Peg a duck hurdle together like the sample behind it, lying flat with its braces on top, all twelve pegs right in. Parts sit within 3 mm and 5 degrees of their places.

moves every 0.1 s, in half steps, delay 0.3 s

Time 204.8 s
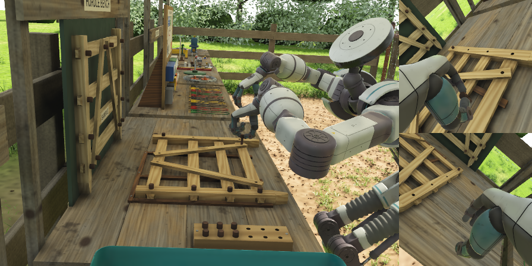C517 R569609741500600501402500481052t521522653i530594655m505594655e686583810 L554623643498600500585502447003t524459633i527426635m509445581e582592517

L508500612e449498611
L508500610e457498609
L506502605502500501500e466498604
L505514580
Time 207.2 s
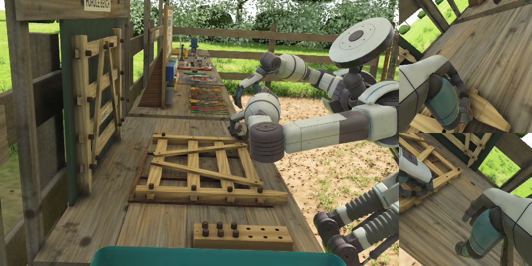C517 R569609741500600501402500481052t521522653i530594655m505594655e686583810 L557641688498600501585502447003t524459633i527427635m509445581e565601559

L500498500t500500499i500501500
Lt500501500i500499500
hold
Lt500501500i500498500
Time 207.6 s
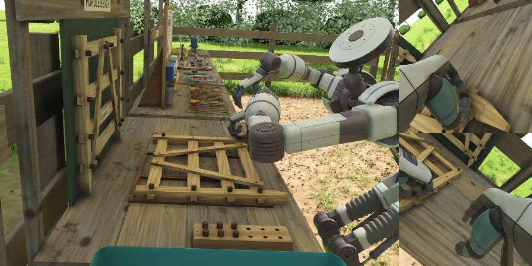C517 R569609741500600501402500481052t521522653i530594655m505594655e686583810 L557641688498600501585503447004t524460633i527426635m509445581e565601559

Lt500502500
Lt500506501i499495500m500500501
Lt500504500i499495500m500501506
Lt500502500m500500508
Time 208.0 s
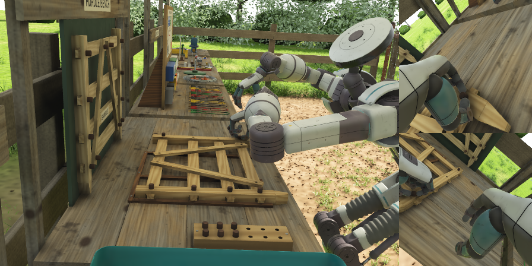C517 R569609741500600501402500481052t521522653i530594655m505594655e686583810 L557640688497600501585503447006t524461633i527425635m509445581e565601559

Lm500500508
Lt500499500m500500506
hold
hold
